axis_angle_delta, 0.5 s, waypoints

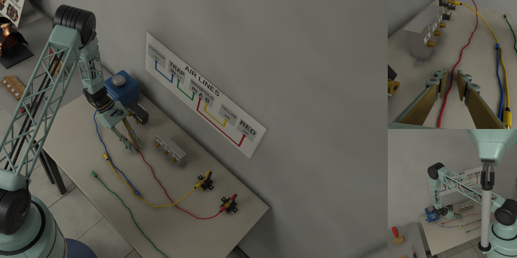R 663 109 848, 8 -74 -67, -99 -11 0, 26. Base. Camera 46 -584 2455, 48 29 -83, 68 -72 14

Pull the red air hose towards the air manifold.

gripper: 0.0
base: 0.0 0.0 0.0
